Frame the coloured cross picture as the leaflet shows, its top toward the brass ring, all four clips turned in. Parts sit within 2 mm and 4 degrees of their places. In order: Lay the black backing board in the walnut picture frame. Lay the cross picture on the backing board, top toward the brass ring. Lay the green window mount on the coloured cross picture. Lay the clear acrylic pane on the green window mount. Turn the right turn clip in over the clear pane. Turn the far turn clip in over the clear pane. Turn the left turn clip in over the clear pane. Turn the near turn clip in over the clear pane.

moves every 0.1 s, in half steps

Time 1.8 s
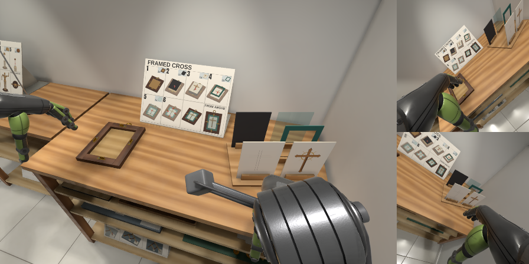C541 R530595289500600499544501590096t515488623i521606624m504606625r487607622l472604602e538587207 L417582331501600500456500410096t515512623i521394624m504394625r487393622l472396602e334561319

R499498498 L499498498
B502500503
L498498500 B507498512
B513497523
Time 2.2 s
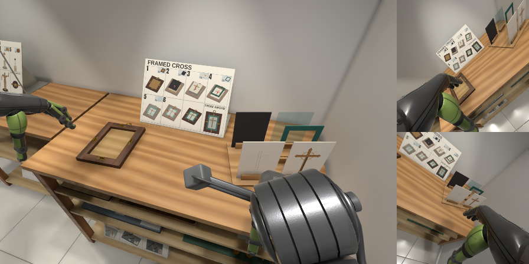C541 R529594293500600499541501591096t515488623i521606624m504606625r487607622l472604602e539587209 L415582332501600500458500409096t515512623i521394624m504394625r487393622l472396602e333561319

R501500504 B520495535
B526494545
B532494554
B537493562
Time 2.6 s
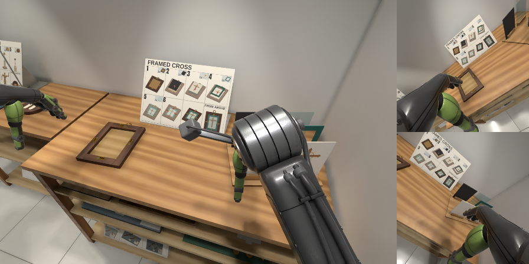C541 R524594321500600499528501596096t515488623i521606624m504606625r487607622l472604602e544587236 L405582343500600500472500404096t515512623i521394624m504394625r487393622l472396602e327561317

B540492568
B542492573
B544492576
B545492577
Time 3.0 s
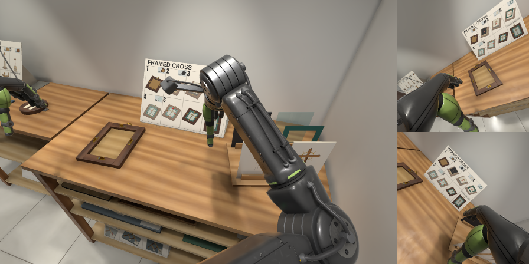C541 R507595360500600499505501600096t515488623i521606624m504606625r487607622l472604602e547587281 L387582355500600500494500400096t515512623i521394624m504394625r487393622l472396602e316561313

B545492576
L497498497 B544492574
B541492569
B537493564
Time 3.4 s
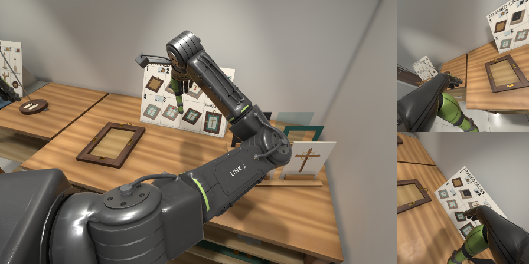C541 R483595395500600499483501599096t515488623i521606624m504606625r487607622l472604602e538587327 L367583364500600500516500401096t515512623i521394624m504394625r487393622l472396602e307561306

B532494556
B528494548
B522495538
B516497527
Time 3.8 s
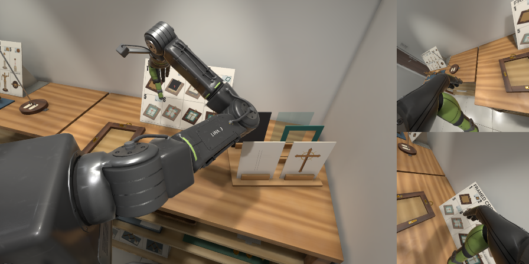C541 R464595413501600499470501595096t515488623i521606624m504606625r487607622l472604602e527587355 L353582366500600500529500404096t515512623i521394624m504394625r487393622l472396602e301561300

B509498515
hold
hold
hold
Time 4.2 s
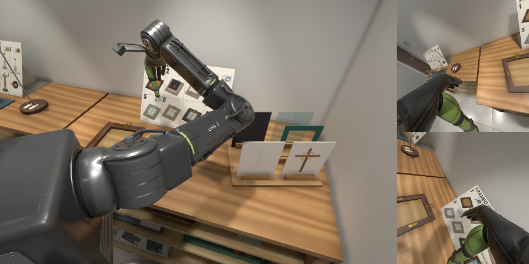C541 R462594414501600499469501595096t515488623i521606624m504606625r487607622l472604602e525587360 L352582366500600500531500405096t515512623i521394624m504394625r487393622l472396602e300561299

hold
hold
hold
Ri501500500r500495501
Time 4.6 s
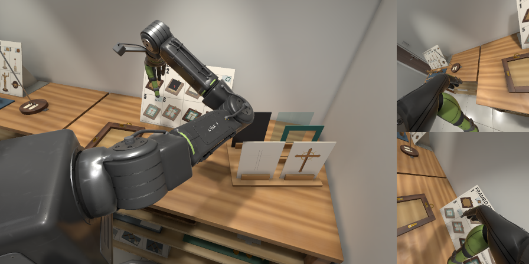C541 R461595415501600499469501595096t515488623i521606624m504606625r487607622l472604602e525587360 L351582366500600500531500405096t515512623i521394624m504394625r487393622l472396602e300561299

Rm501500500r500472499l501485506
R501496496i502500500m502500500r501440477l505454502
Rr502443452l507438477
Rr506470449l506455454
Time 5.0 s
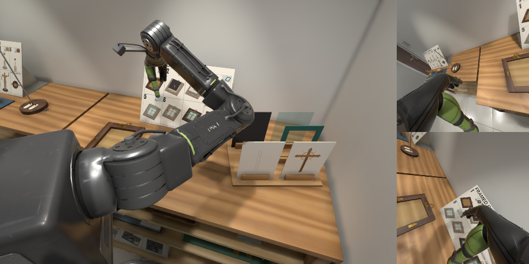C541 R462594414500600499469501595096t515488623i523605624m506606625r489546597l474555602e525587360 L351582366500600500531500405096t515512623i521394624m504394625r487393622l472396602e300561299

Rr502494471l504484459
Rr500500490
Rr500500497l501500495
R505498497t500509501i500488501m500491500l501501498
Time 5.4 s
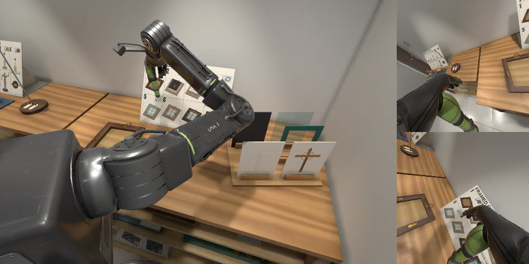C541 R462594414501600499469501595096t515488623i523605625m506606625r491540567l479538561e525587360 L351582366500600500531500405096t515512623i521394624m504394625r487393622l472396602e300561299

R516498494500502500500t500512501i500485501m500488500
R533500492500504500500t500514501i501487500m500488500
R554502489500506500500t500512500i501489500m500488500
R570502485500506500500t500512500i500488500m500488500
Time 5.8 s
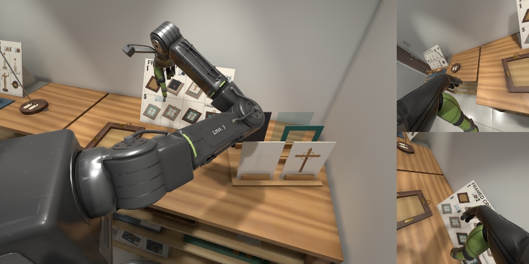C541 R469595413501600499471501596071t515504625i524588625m506591625r491540566l479539560e530586356 L351582366500600500531500405096t515512623i521394624m504394625r487393622l472396602e300561299

R576502484502508500500t500512500i500488500m500488500 L501496496
R576502486500508500500t500511500i500488500m500488500
R574502486500508500500t500510500i500488500m501488500
R574504486500508500500t500509500i500492500m501488500
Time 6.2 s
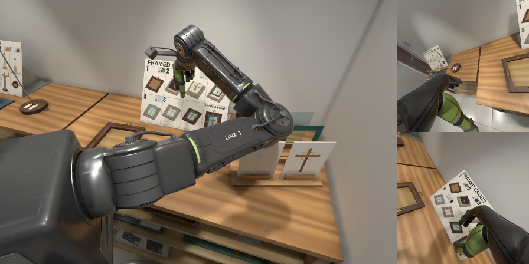C541 R488596410500600500478500598037t515519624i524570626m506573625r491540566l479539560e542581342 L352582366500600500531500405096t515512623i521394624m504394625r487393622l472396602e300561299

R574504486500508500500t500509500i500494500m500495500
R574502486500508500500t500505500m500494500
R574502486500508500500t500504500
R574504484500508500500t500502499i500498499m500498499
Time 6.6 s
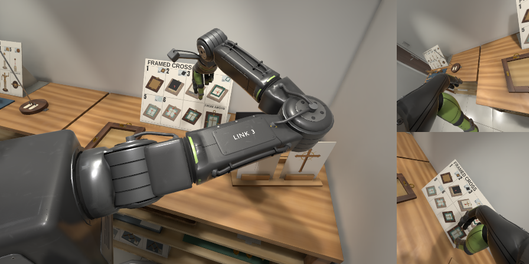C541 R504597408500600499484501599025t515526625i524566625m507566625r491540566l479539560e550566325 L352582366500600500531500405096t515512623i521394624m504394625r487393622l472396602e300561299

R574506484502508500500t501510498i499495499m500496498r500500498l500500498e512444431
R574506486502506500500t500502500i500499500m500498500r499500500l500500499e505456441
R573506488500506500500t500506499i499497500m500496500r500500498l500500499e502466451
R574508486500508500500t499497501i500503501m500502501r500500501l500500501
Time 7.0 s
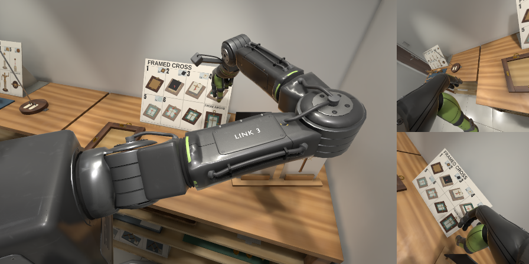C541 R521599405500600500489500599015t515532623i523562625m507563625r490540565l479539559e552556312 L352582366500600500531500405096t515512623i521394624m504394625r487393622l472396602e300561299

R574506486500508498500
R574508486500506498500t500496501
R573508488500506500500
R574508486500508500500
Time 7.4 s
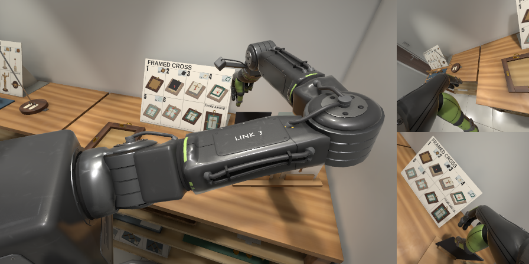C541 R537602402500600500494500600022t515528624i523565626m507566625r490540566l479539560e552552304 L352582366500600500531500405096t515512623i521394624m504394625r487393622l472396602e300561299

R572508485500508500500
R571508487500506498500
R569510487500506498500
R565508488500506500500
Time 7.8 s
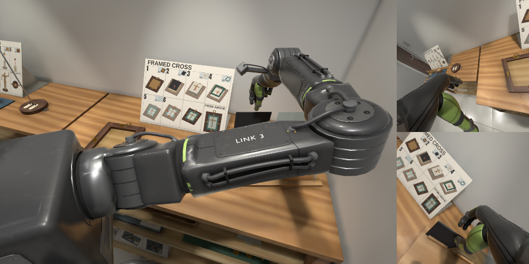C541 R553604399500600500499500600022t515528624i523565626m507566625r490540566l479539560e552553300 L352582366500600500531500405096t515512623i521394624m504394625r487393622l472396602e300561299

R548506492500504500500
R528504495
hold
R500498498
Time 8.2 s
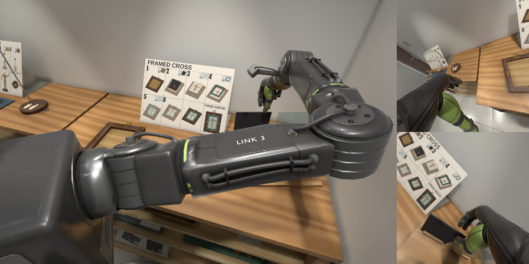C541 R559605399500600500500500600022t515528624i523565626m507566625r490540566l479539560e552554300 L352582366500600500531500405096t515512623i521394624m504394625r487393622l472396602e300561299

R498496500500502500500
hold
R499498498
R496500501
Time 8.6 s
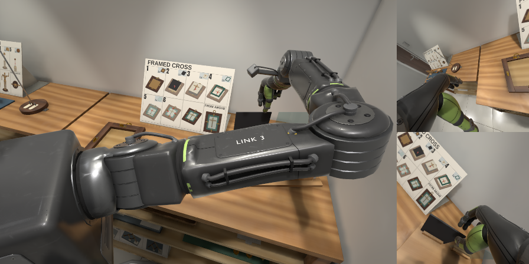C541 R559605399500600500501500600022t515528624i523565626m507566625r490540566l479539560e552553300 L352582366500600500531500405096t515512623i521394624m504394625r487393622l472396602e300561299

R492504506
R487510511
R486522513499502498500 L498500500
R489530512
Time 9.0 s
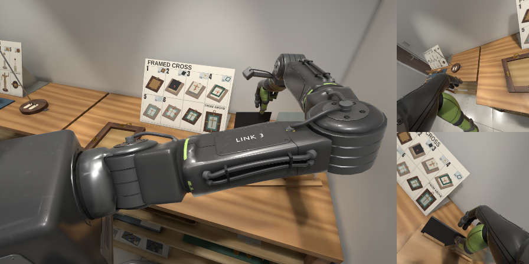C541 R557609401501600500502500600022t515528624i523565626m507566625r490540566l479539560e552554302 L352582366500600500531500405096t515512623i521394624m504394625r487393622l472396602e300561299

R495534505
R498532500
R499526498
R496516499
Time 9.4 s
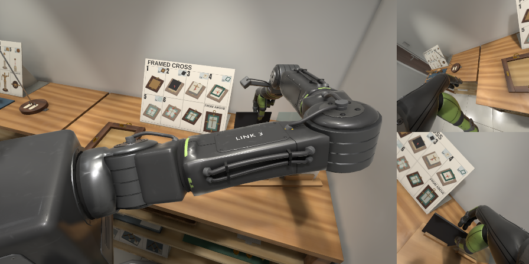C541 R557616401501600500502500600022t515528624i523565626m507566625r490540566l479539560e553555303 L352582366500600500531500405096t515512623i521394624m504394625r487393622l472396602e300561299

R498506500
R499500498
hold
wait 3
R498496500
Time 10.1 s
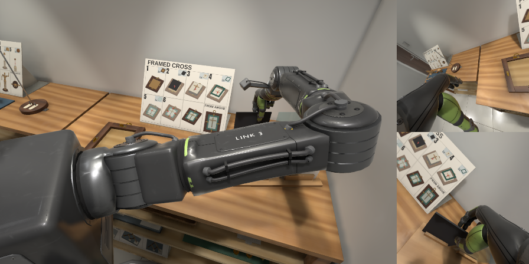C541 R557617401501600500502500600022t515528624i523565626m507566625r490540566l479539560e553555303 L352582366500600500531500405096t515512623i521394624m504394625r487393622l472396602e300561299

R496494499
hold
hold
Rt500504500i500495500m500496500
Rt500506500i500494500m500495500
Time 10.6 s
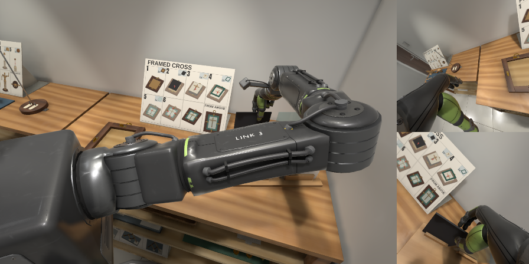C541 R556616401501600500502500600021t515529624i523564626m507565625r490540566l479539560e553555303 L352582366500600500531500405096t515512623i521394624m504394625r487393622l472396602e300561299

Ri500493500m500495500
Rt500505500i500493500m500495500
Rt500504500i500493499m500495500
Rt500505500i500493499m500495500
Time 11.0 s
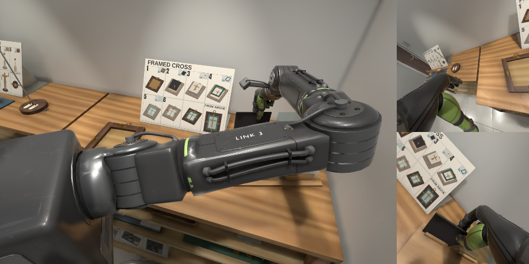C541 R556616401501600500502500600006t515536625i524555626m507558625r490540566l479539560e553555303 L352582366500600500531500405096t515512623i521394624m504394625r487393622l472396602e300561299

Rt500505500m500495500
Rt500500499i500499500m500495500
Rt500504498i499497499m500499499
Rt501510497i499495498m499498498r500500498l500500498
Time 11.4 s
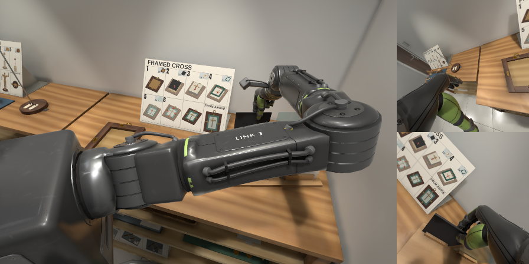C541 R556616401501600500502500600002t515536624i524553626m507553626r490540566l479539560e553555303 L352582366500600500531500405096t515512623i521394624m504394625r487393622l472396602e300561299

Rt501515495i498494497m499497497r500500497
R499488498i498493497m499496497r500500497l501500497
R499474498m500495498r500500497
R498456500t501512496r500500497l501501498
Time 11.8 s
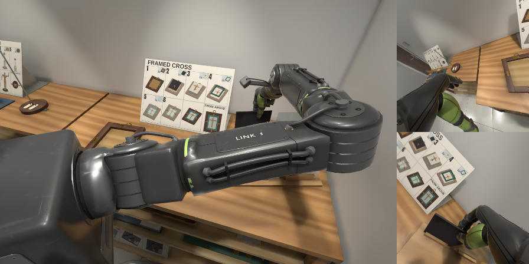C541 R556614401501600500502500600000t515539624i524553625m506554624r490540563l479539557e552554303 L352582366500600500531500405096t515512623i521394624m504394625r487393622l472396602e300561299

R498444500i498492497r500500497l500500498
R499448498r500500497l500500498
R499460498
R498478500r500501497l500501498
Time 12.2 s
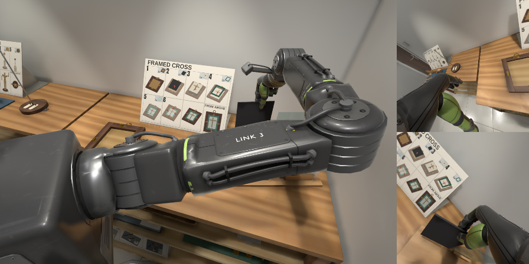C541 R556604401501600500502500600000t515539624i523553625m506554625r491540559l479540554e552553302 L352582366500600500531500405096t515512623i521394624m504394625r487393622l472396602e300561299

R498490500
hold
Rr499501499l500501498
hold
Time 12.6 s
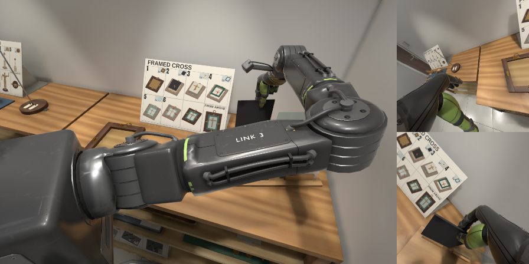C541 R556603401501600500502500600000t515539624i523553625m506554625r490541557l479541552e552553302 L352582366500600500531500405096t515512623i521394624m504394625r487393622l472396602e300561299

R488498499
R473498499r500502499
R449496499
R423496501
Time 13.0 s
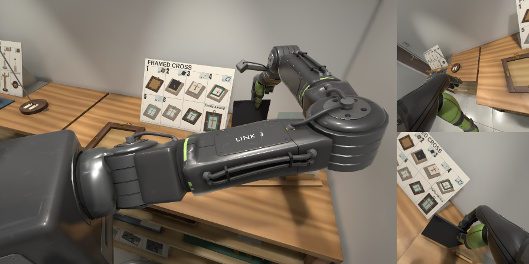C541 R551603401501600500502500600000t515539624i523553625m506554625r490543556l478542551e552552302 L352582366500600500531500405096t515512623i521394624m504394625r487393622l472396602e300561299

R403496500
R392496501
R390498501
R390498501500500502500
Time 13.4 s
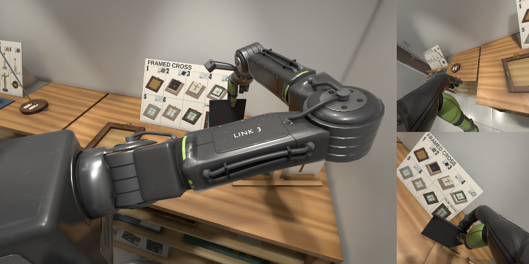C541 R528603402501600500502500600000t515539624i523553625m506554625r490543556l478541551e551551305 L352582366500600500531500405096t515512623i521394624m504394625r487393622l472396602e300561299

R390498503498504501500
R389500505494506500500
R393502506492506500500
R400502505494508500500
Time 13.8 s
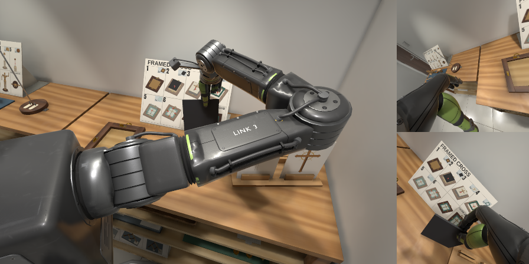C541 R505604403501600496505504600000t515539624i523553625m506554625r490543556l478541551e551561321 L352582366500600500531500405096t515512623i521394624m504394625r487393622l472396602e300561300

R400504505494508500500e460640622
R396504504492508500500e426630634
R389500507492508498500e407590629
R385500504492508498500e406544610
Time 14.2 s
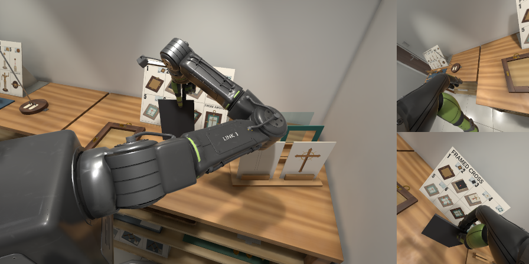C541 R485605404500600491511509599000t515539624i523553625m506554625r490543556l478541551e538587347 L352582366500600500531500405096t515512623i521394624m504394625r487393622l472396602e300561300

R385498504492508498500e410504595
R390500503492508498500e413482581
R392502503492508498500e418470570
R391502505492508498500e411460564
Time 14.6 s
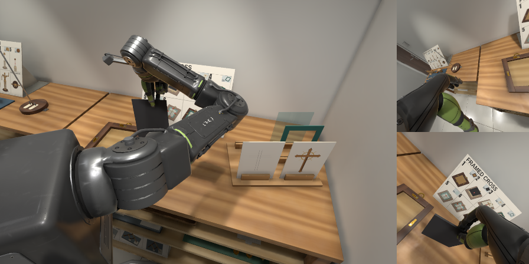C541 R458606405501599485519515597000t515539624i523553625m506554625r490543556l478541551e519585365 L351582366500600500531500405096t515512623i521394624m504394625r487393622l472396602e300561299

R391500505492508498500e414454554
R392500503492508500500e412450546
R394504502494508500500e412448537
R398508503494506500500e413448527 Le500500500
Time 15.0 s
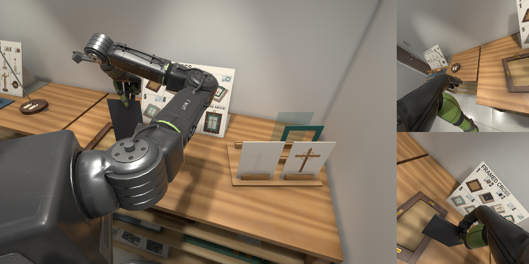C541 R434607407501598479525520595000t515539624i523553625m506554625r490543556l478541551e499574376 L351583366500600500531500405096t515512623i521394624m504394625r487393622l472396602e300561299

R406508505e419448518
R415512503500502502500e425458512
R434510502e438474507
R454506501
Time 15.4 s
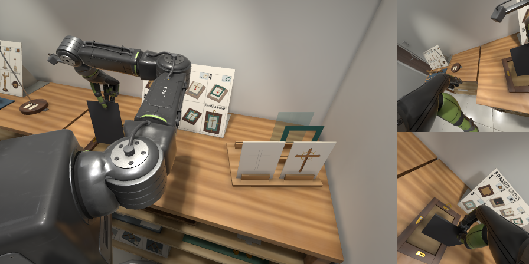C541 R415609408501597477527522594000t515539624i523553625m506554625r490543556l478541551e483565379 L351582366500600500531500405096t515512623i521394624m504394625r487393622l472396602e300561299

R478504498500500500500
R494500499
hold
hold
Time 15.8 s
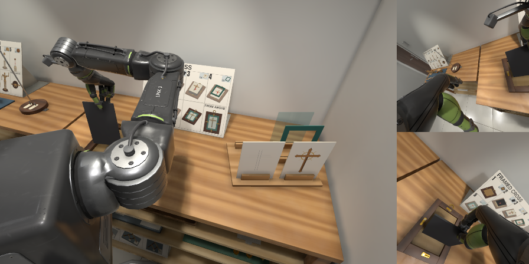C541 R412610408501597477527522594000t515539624i523553625m506554625r490543556l478541551e480565379 L351582366500600500531500405096t515512623i521394624m504394625r487393622l472396602e300561299

hold
hold
hold
R503498497
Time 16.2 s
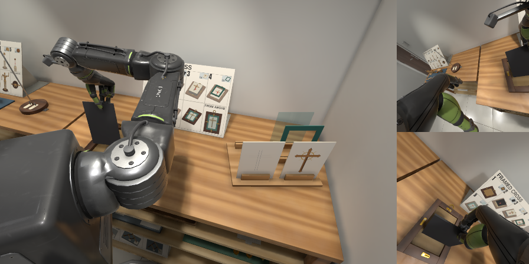C541 R412610408501597477527522594000t515539624i523553625m506554625r490543556l478541551e480565379 L351582366500600500531500405096t515512623i521394624m504394625r487393622l472396602e300561299

hold
R502498499
hold
R502498499
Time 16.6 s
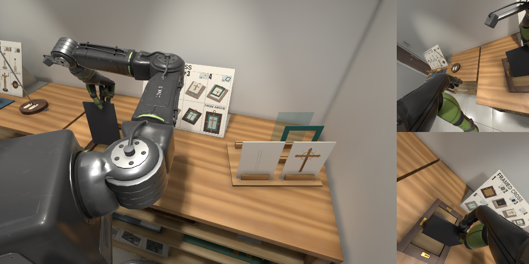C541 R412610408501597477527522594000t515539624i523553625m506554625r490543556l478541551e480565379 L351582366500600500531500405096t515512623i521394624m504394625r487393622l472396602e300561299

hold
hold
hold
hold
R494510476498500501500
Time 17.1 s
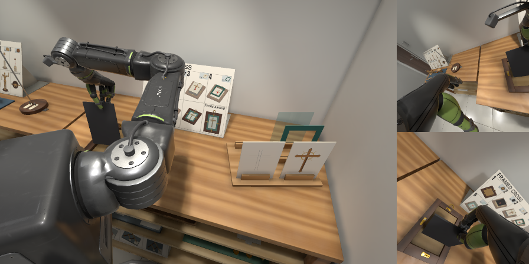C541 R412610407501597477527522594000t515539624i523553625m506554625r490543556l478541551e480565379 L351582366500600500531500405096t515512623i521394624m504394625r487393622l472396602e300561299

R485520455496500501500e494502500
R488524460e492492500
R494520476e492492500
R495514488
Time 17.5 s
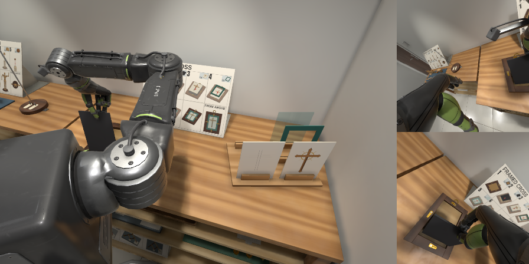C541 R410616400501597475527524593000t515539624i523553625m506554625r490543556l478541551e479565379 L351582366500600500531500405096t515512623i521394624m504394625r487393622l472396602e300561299

R493506494
R494500499
R492498498
R492498498
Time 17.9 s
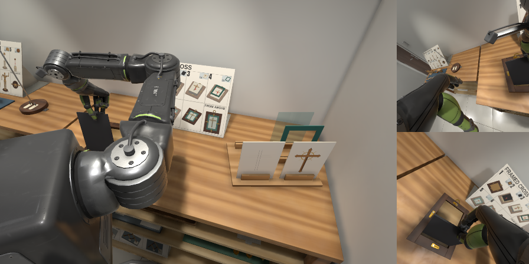C541 R408616400501597475527524593000t515539624i523553625m506554625r490543556l478541551e477565379 L351582366500600500531500405096t515512623i521394624m504394625r487393622l472396602e300561299

R494498499
R509504496502502509500
R525508492502502515500
R522506485501500511500
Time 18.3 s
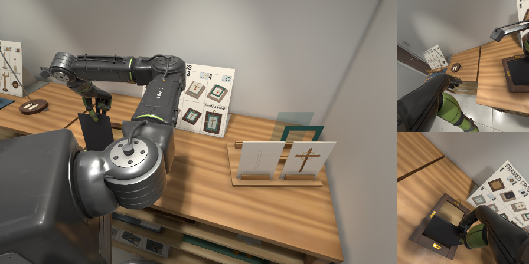C541 R410618399494597476526525593000t515539624i523553625m506554625r490543556l478541551e481567379 L351582366501600500531500405096t515512623i521394624m504394625r487393622l472396602e300561299

R509502482
R500506485
R500510492
hold
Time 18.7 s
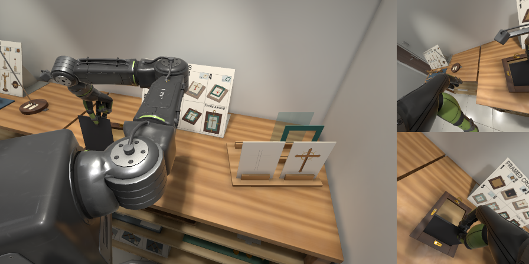C541 R410619396494597476526524593000t514539624i523552625m506554625r490543556l478541551e483568379 L351582366500600500531500405096t515512623i521394624m504394625r487393622l472396602e300561299

hold
R500502498
hold
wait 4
R501504502498500501500t501506499i499496499m500498499
